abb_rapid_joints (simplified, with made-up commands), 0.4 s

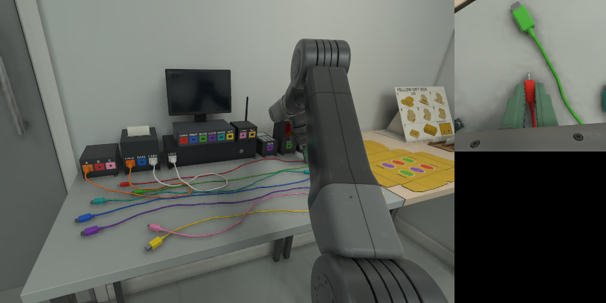R joints 19 58 53 -21 72 102, 636 -347 816, -14 -31 -94, -91 41 0, 11. Torso joints 330. Base. Camera -60 241 1195, 87 -31 -39, -32 -95 3
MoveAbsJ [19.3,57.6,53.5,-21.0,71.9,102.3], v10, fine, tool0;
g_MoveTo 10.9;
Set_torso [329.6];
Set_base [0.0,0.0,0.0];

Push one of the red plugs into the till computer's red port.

MoveAbsJ [17.2,51.2,56.7,-20.9,72.3,94.1], v200, fine, tool0;
g_MoveTo 0.0;
Set_base [0.1,0.0,0.0];
